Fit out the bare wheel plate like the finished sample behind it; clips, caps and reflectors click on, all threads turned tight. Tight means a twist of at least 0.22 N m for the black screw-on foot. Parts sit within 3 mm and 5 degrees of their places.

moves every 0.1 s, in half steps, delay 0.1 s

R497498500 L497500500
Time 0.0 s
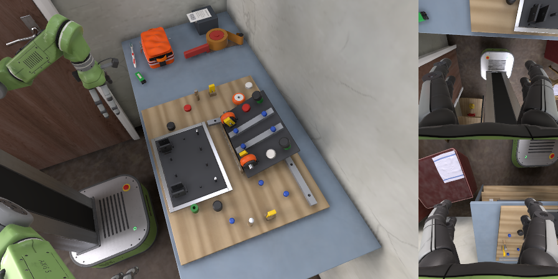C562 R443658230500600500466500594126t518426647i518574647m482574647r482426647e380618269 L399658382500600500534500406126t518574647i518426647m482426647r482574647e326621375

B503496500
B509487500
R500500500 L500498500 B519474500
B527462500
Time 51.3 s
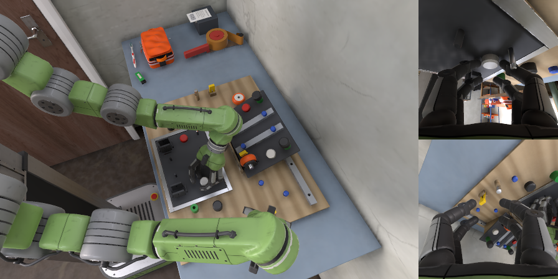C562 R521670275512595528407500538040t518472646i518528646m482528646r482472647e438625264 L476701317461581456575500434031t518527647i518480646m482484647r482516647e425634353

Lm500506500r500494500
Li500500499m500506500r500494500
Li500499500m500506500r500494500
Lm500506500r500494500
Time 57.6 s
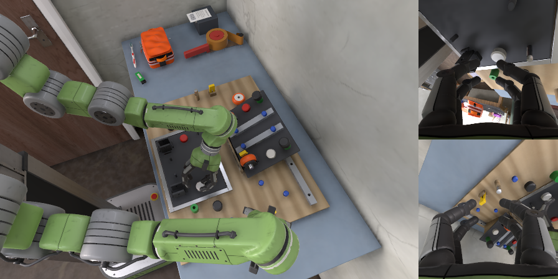C562 R521670275512595528407500538040t518472646i518528646m482528646r482472647e438625263 L473693314465587464594534493026t518520646i518479646m482479646r482521646e419628350

L498494504539428519500t500496500i500504500e489494493
L498496504538426518500t500496500i500504500m500504500r500497500
L498498504537426516500t500496500i500504500m500504500r500497500
Re503498500 L500496503534426513500t500496500i500504500r500497500e491498495
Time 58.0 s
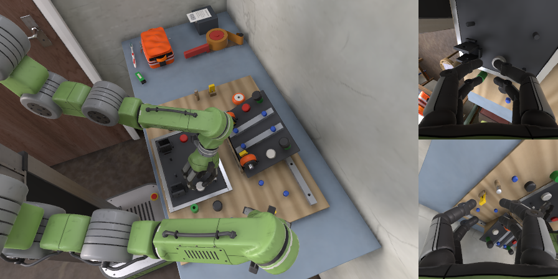C562 R521670275512595528407500538040t518472646i518528646m482528646r482472647e438626264 L473693315470591471581540542017t518516646i518483646m482482646r482518646e417627349

L500496503533424511500t500496500i500504500m500504500r500497500
L499498506532422510500t500496500i500504500r500497500
L498498507532422510500t500496500i500504500m500504500r500497500
L499498506529422507500t500496500i500504500m500504500r500497500
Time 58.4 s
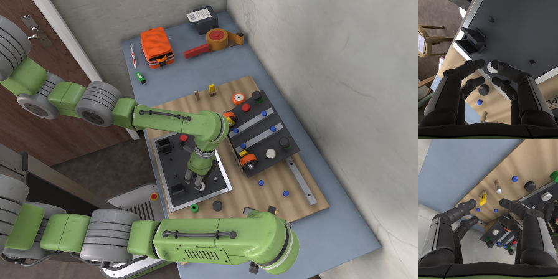C562 R521670275512595528407500538040t518472646i518528646m482528646r482472647e438625264 L474692316477595480537528589006t518510646i518488646m482487646r482514646e414625348

L498500504528420505500t500496500i500505500r500497500
L498500504525420505500t500496500i500505500m500504500r500497500
L498500504523420502500t500496500i500505500m500504500r500497500
L499500506523420499500i500504500m500504501r500497501
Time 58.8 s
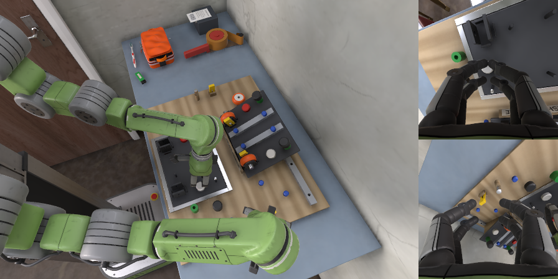C562 R521670275512595528407500538040t518472646i518528646m482528646r482472647e438625264 L474693317483597486489513599000t518506647i518492647m482491646r482511646e411623347

L499502506522418498500m500504501r500497501
L499502506519418497500r500496500
L498502504516418497500r500495500
L500502503516418494500t500495498i500507497m500505497r500495498
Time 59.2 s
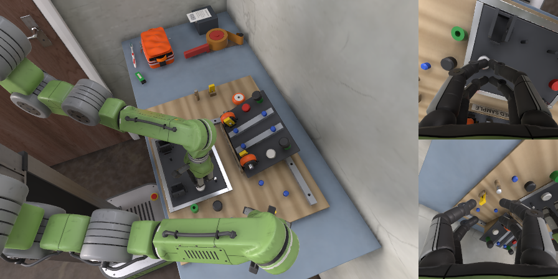C562 R521670275512595528407500538040t518472646i518528646m482528646r482472647e438625264 L475693318491599493432499573000t518506647i518493648m482494648r482508647e407621347

L498506504515416493500i500508497m500507497r500495498
L498508504512420493500m500506497
L498514504508438494500t500495498i500508497r500495498
L501518504505460493500
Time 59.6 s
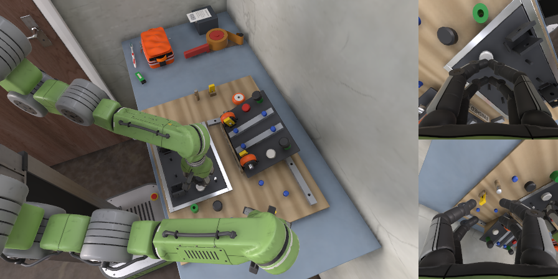C562 R521670275512595528407500538040t518472646i518528646m482528646r482472647e438625264 L475695319498600499404499528000t518505647i518493647m482495647r482507647e405620346

L500514503502482496500i500507497r500496498
Lt500496498
hold
L497500503500500500500
Li500506497
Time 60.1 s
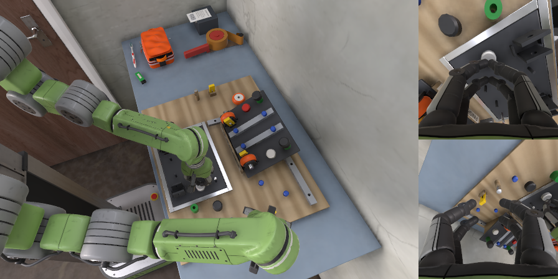C562 R521670275512595528407500538040t518472646i518528646m482528646r482472647e438625264 L476697319500600500402500520000t518506647i518494647m482495647r482508647e404621346

Lt500496498r500496498
hold
Lt500497498
hold
L497504500m500504498
Re503498500 L496510498i500505498e500514500
Re503496500 L496516498r500496498e500520500
L496518501
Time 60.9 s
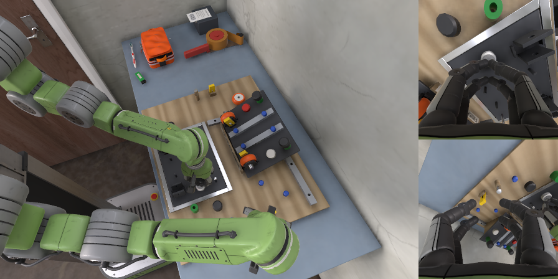C562 R521670275512595528407500538040t518472646i518528646m482528646r482472647e438625264 L475700319500600500402500520000t518506647i518494647m482495646r482508646e404623346

L496518501t500497498
L494524502t500489494i500515492m500515492r500486493
L494532502t500472482i500537472m500537472r500464474
L493538504t500461468i500549449m500549449r500450451
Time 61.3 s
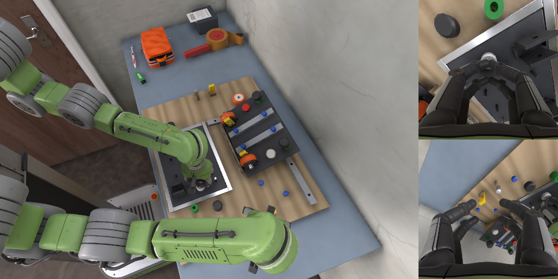C562 R521669275512595528407500538040t518472646i518528646m482528646r482472647e438625264 L476701318501600499402501520000t518505645i518495645m482497645r482507645e405624346

L493538504t500459466i500551446m500550446r500449448
hold
Li500551447
Lt501460468i500551448
Lr500450449
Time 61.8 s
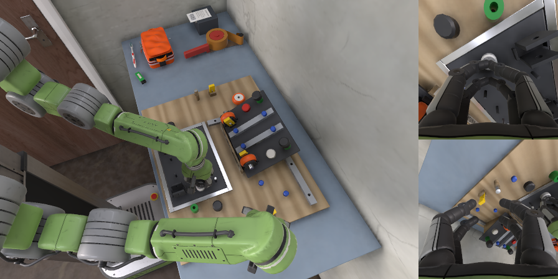C562 R521669275512595528407500538040t518472646i518528646m482528646r482472647e438625264 L476701318501600498402501520000t518504644i518496644m482497645r482506645e405625346

hold
L493532504
L493520504e497512500
Re500498500 L495504504e494516499
Re500496500 L495488504e494516499
L497476503
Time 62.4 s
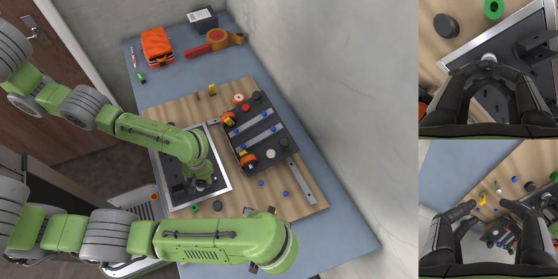C562 R521670275512595528407500538040t518472646i518528646m482528646r482472647e438625264 L476701319500600499402500520000t519504644i518496644m482497645r482506645e404626346

L497474500t500460467i500552447
hold
hold
Li500552446
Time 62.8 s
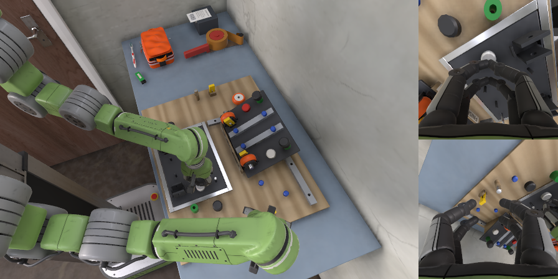C562 R521669275512595528407500538040t518472646i518528646m482528646r482472647e438625264 L475697319500600500402500520000t519504644i518496645m482497645r482506645e404626346

hold
hold
Lt500464473i500548455m500546455r500454458
Lt500469478i500543464m500541464r500459466
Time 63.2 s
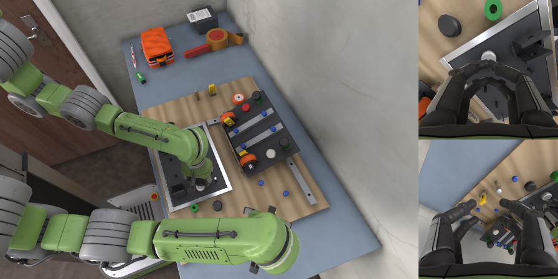C562 R521670275512595528407500538040t518472646i518528646m482528646r482472647e438625264 L476698319500600500402500520000t519504644i518496645m482497645r482506645e404626346

L503484519502510499500t500475483i500537471m500535471r500465473
L513456547502528496500t500500496i500510492m500508492r500491492
L525440573502542496500t500531502i500472502m500470502r500527502
L529442588502548496500t500542502i500457503m500456502r500541502
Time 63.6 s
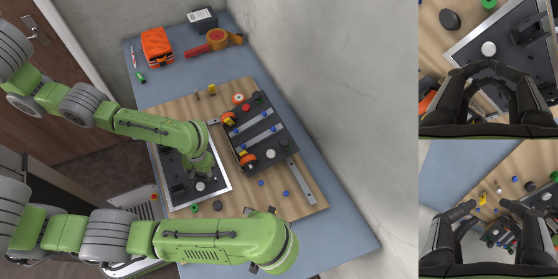C562 R521669275512595529407500538040t518472646i518528646m482528646r482472647e438625264 L478692324501600500405501532000t519508644i518496644m482495644r482507643e403625347

L531450594503550497500t500535502m500460503r500538503
L533456595505550496500t500516500i500478500m500479500r500521500
L534462600505548496500t500503500i500493499r500507500
L534466600503548495500i500499499m500499500r500501500
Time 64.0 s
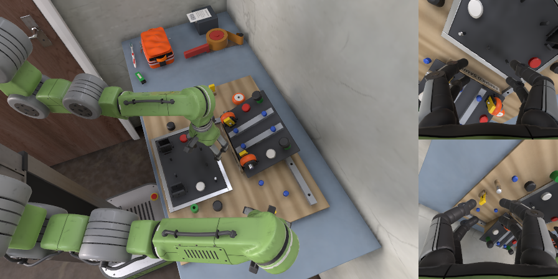C562 R521669275512595528407500538040t518472646i518528646m482528646r482472647e438625264 L485682343504600501422503562075t519546646i518455647m482455647r482545647e405623353

L535470601503548495500t500499500
L533476602505548496500t500499500i500501500r500499500
L535482604505548496500t500499500m500501500r500499500
L535486604503548495500t500499500i500501500r500499500
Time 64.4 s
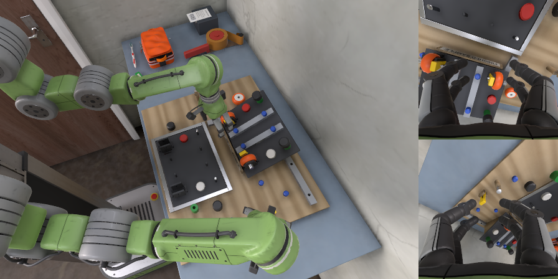C562 R521669275512595528407500538040t518472646i518528646m482528646r482472647e438625264 L494676366507600501451503587074t519545646i518455647m482455647r482545647e412622362

L535492604503548495500r500499500
L535498604505548493500t500499500m500501500r500498500
L536508603505548493500i500501500
L536518603503550495500r500499500
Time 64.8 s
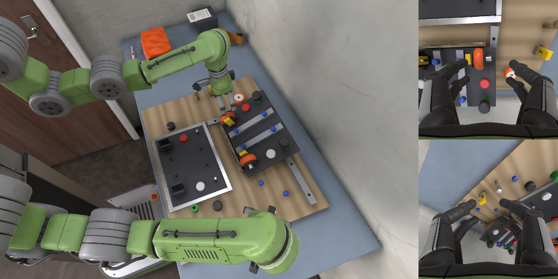C562 R521669275512595528407500538040t518472646i518528646m482528646r482472647e438625264 L500676385510599500479503598073t519544646i518456647m482456647r482544647e418622368

L534532600503548495500
L530546592505546493500
L524562576503538495500
L519570554502524496500
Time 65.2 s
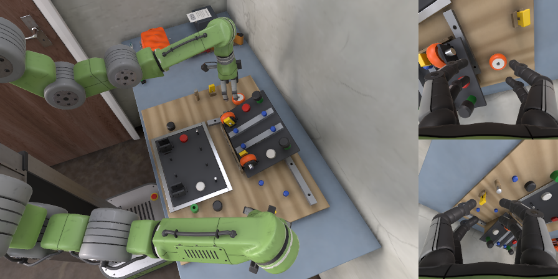C562 R521669275512595528407500538040t518472646i518528646m482528646r482472647e438625263 L508683405513599497512501599072t519544646i518456647m482456647r482544647e426623379

L511568532502512496500
L504554515
L500534503
L499514498
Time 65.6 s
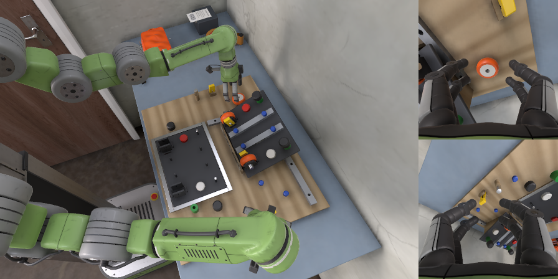C562 R521669275512595528407500538040t518472646i518528646m482528646r482472647e438625263 L510696411514599496520501598072t519544646i518456647m482456647r482544647e430626384

hold
hold
hold
hold
Re501490502 L499518496501500502500t500495500i500504500m500505500r500496500e508488501
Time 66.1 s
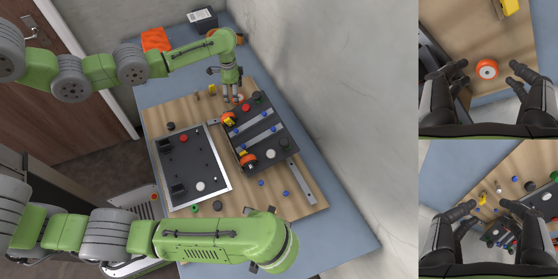C562 R521669275512595528407500538040t518472646i518528646m482528646r482472647e438625264 L510697411514599497520500598072t519544646i518456647m482456647r482544647e430626384

L499536496t500492500i500511499m500511499r500489499
L499540496t500498500i500502500m500501500r500498500
L497532500t500494499i500508499m500508499r500492499
L497516500t500501500i500498500m500498500r500502500
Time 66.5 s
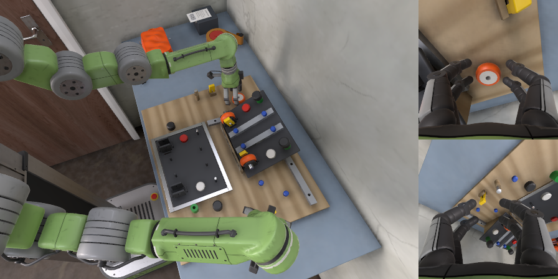C562 R521670275512595528407500538040t518472646i518528646m482528646r482472647e438623264 L511703410513599497520500598060t519539646i518463646m482463646r482537646e432625384

Li500498500
hold
Lt500497500i500503500m500503500r500497500
Lt500495500i500505500m500505500r500495500
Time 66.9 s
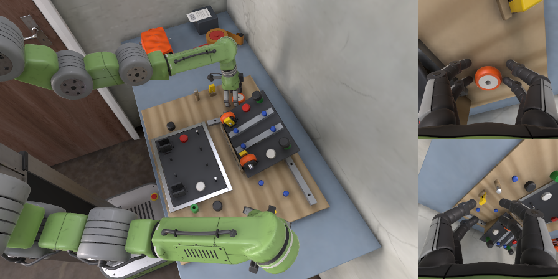C562 R521669275512595528407500538040t518472646i518528646m482528646r482472647e438623264 L511705410513599497520500598061t519539646i518462646m482461646r482538646e432626384

Lm500505500
Lt499500500i500501500m500501500r500499500
Lt500494499i500510498m500510498r500490498
Lt500483496i500524494m500525494r500475494
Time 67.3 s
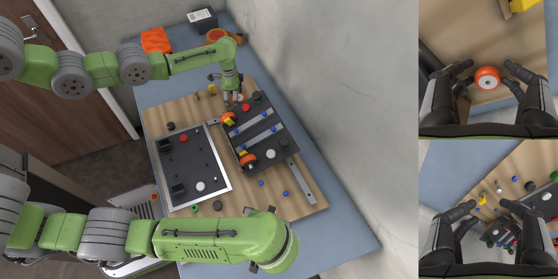C562 R521669275512595528407500538040t518472646i518528646m482528646r482472647e438623264 L511705410513599497520500598053t519535646i518466647m482465646r482535646e432626384

Lt500474491i500536486m500538486r500462486
Lt500504502i500492502m500501501r500499501
Lt500514504r500499501
hold
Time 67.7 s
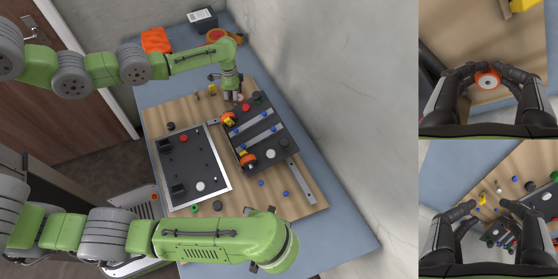C562 R521669275512595528407500538040t518472646i518528646m482528646r482472647e438623264 L511705410513599497520500598010t518516642i518491639m482467646r482533646e432626384

Lm500503500r500497500
hold
Lm500504499r500496500
hold
Lm500505499r500495499
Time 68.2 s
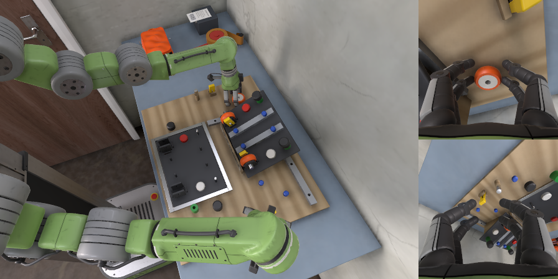C562 R521669275512595528407500538040t518472646i518528646m482528646r482472647e438623264 L511705410513599497520500598048t518532646i518468646m482466647r482534647e432626384

hold
L497498500m500505499r500494499
L497490500m500506499
L497480500
L499466498r500494499
L497460500m500507499r500493499
L497470500
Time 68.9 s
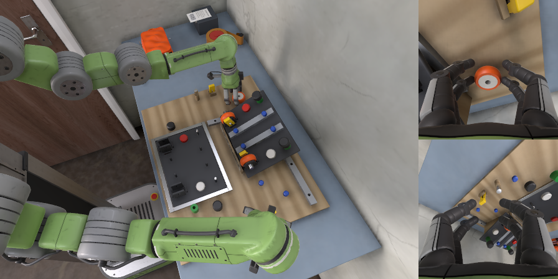C562 R521670275512595528407500538040t518472646i518528646m482528646r482472647e438623264 L511702410513599497520500598048t518532646i518468646m482466647r482534647e431625384

L497486500
Lm500508499r500492499
hold
hold
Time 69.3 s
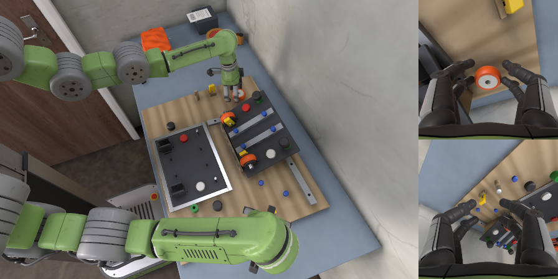C562 R521669275512595528407500538040t518472646i518528646m482528646r482472647e438623264 L511698410513599497520500598048t518532646i518468646m482466647r482534647e431624384

Lm500509499r500491499
L492490496497494503500
L479470484483480514500
L466452471471466524500m500510498
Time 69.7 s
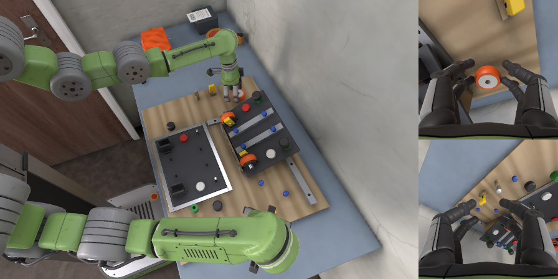C562 R521669275512595528407500538040t518472646i518528646m482528646r482472647e438623264 L510697410512599496517502599048t518532646i518468646m482466647r482534647e431624384

L454446463462458532500r500490498
L446454457460454536500
L442458455458452537500
L439462452455452537500m500510498r500489498
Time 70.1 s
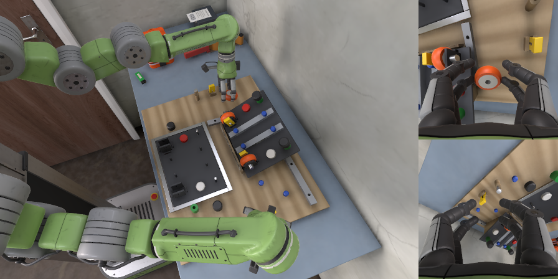C562 R521670275512595528407500538040t518472646i518528646m482528646r482472647e438623264 L501688401495596472484527595048t518532646i518468646m482467647r482534647e434612388

L436464452455452537500
L436466452457454536500m500511498
L437468453459456535500
Re503498500 L445472460465462529500r500488497e467536507
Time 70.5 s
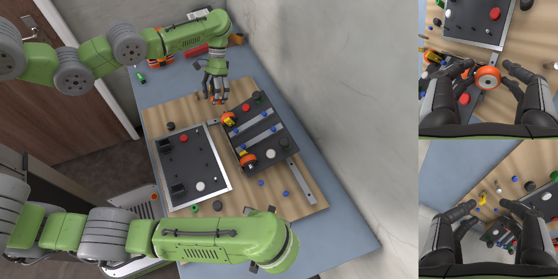C562 R521669275512595528407500538040t518472646i518528646m482528646r482472647e438623263 L489680391487581443447543573048t518532646i518468646m482467647r482534647e430612391

L467482476477478519500e481522505
Le498506504
Lm500512497
Lr500488497
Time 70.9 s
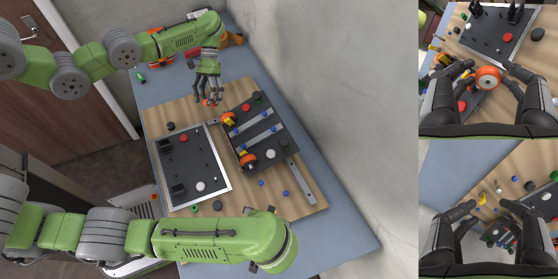C562 R521669275512595528407500538040t518472646i518528646m482528646r482472647e438623264 L483677387487571431433545559048t518532646i518468646m482467647r482533647e425616392

Lr500487497
L496498498
L493498498m500513498
hold
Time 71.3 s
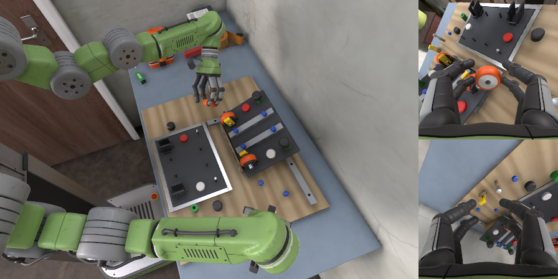C562 R521669275512595528407500538040t518472646i518528646m482528646r482472647e438623264 L483677387487571431433545559048t518532646i518468646m482467646r482533646e426616392

Lr500486498
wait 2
Lm500514497
Lr500485497
B498500500
B496500500
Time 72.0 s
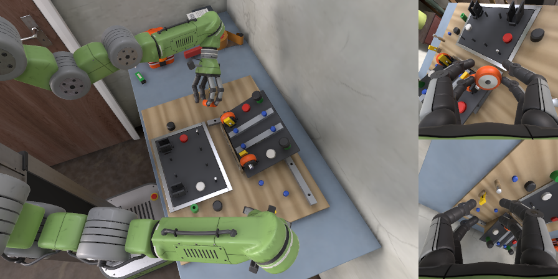C562 R521669275512595528407500538040t518472646i518528646m482528646r482472647e438623264 L483677386487571431433545559048t518532646i518468646m482467647r482533647e425616392

Lm500515497 B494500500
B493500500
Lr500484497 B491500500
B490500500
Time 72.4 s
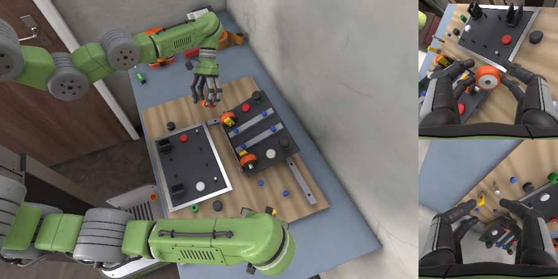C562 R519669275512595528407500538040t518472646i518528646m482528646r482472647e436623263 L481677386487571431433545559048t518532646i518468646m482467647r482533647e423616391

B490500500
Lm500516497 B490500500
Lr500484496 B489500500
B489500500
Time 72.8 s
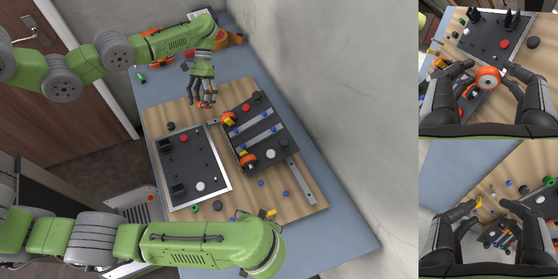C562 R515669273512595528407500538040t518472646i518528646m482528646r482472647e432623261 L477677384487571431433545559048t518532646i518468646m482467647r482533647e420616390

Lr500483496 B489500500
B490500500
B490500500
Lm500517496 B491500500
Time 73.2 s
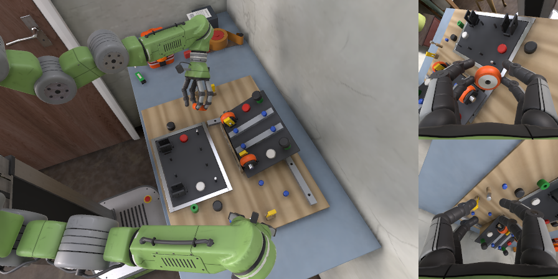C562 R511669272512595528407500538040t518472646i518528646m482528646r482472647e427623260 L473677383487571431433545559048t518532646i518468646m482467647r482533647e415616388

Lr500483496 B492500500
B494500500
B496500500
Lm500518496 B497500500
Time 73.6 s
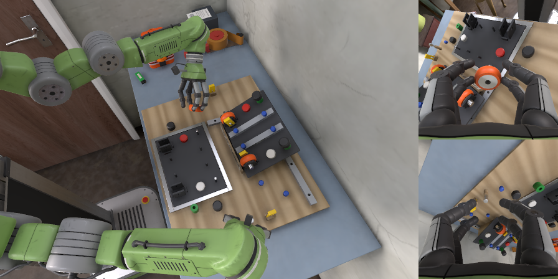C562 R508669271512595528407500538040t518472646i518528646m482528646r482472647e425623259 L470677382487571431433545559048t518532646i518468646m482467647r482533647e412616387

Lr500482496
B496500500
B493500500
B492500500
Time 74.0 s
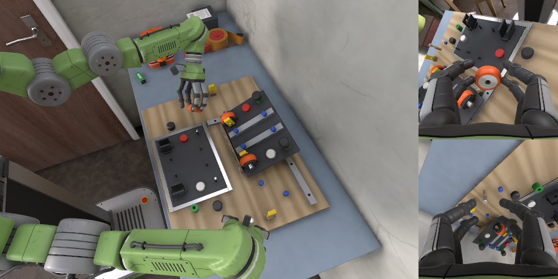C562 R507670270512595528407500538040t518472646i518528646m482528646r482472647e424623258 L469677382487571431433545559048t518532646i518468646m482467647r482533647e411616387

hold
Lm500519495
hold
Lr500481495
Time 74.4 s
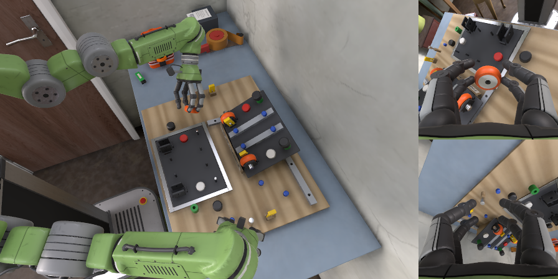C562 R505669269512595528407500538040t518472646i518528646m482528646r482472647e422623258 L466677380487571431433545559048t518532646i518468646m482467647r482533647e410616386

Lm500519496
hold
hold
hold
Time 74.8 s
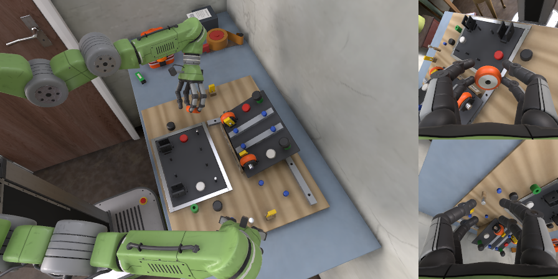C562 R506670270512595528407500538040t518472646i518528646m482528646r482472647e422623258 L467677381487571431433545559048t518532646i518468646m482467647r482533647e409616386

hold
Lm500520495
L500498500498498501500r500480495
L505490496488486510500e512498514
